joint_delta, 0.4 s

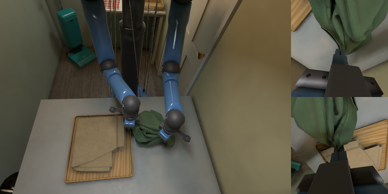R joints -19 23 87 0 -111 -61, 541 -58 134, 0 0 -100, 99 -17 0, 5. L joints -10 34 70 0 -104 -130, 623 115 135, 0 0 -100, -64 77 0, 3. Torso joints 715. Base. Camera 898 -102 937, -55 15 -82, 12 99 10

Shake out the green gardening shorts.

R500499499500501499495 L500499499500501501498 T544 B500500500
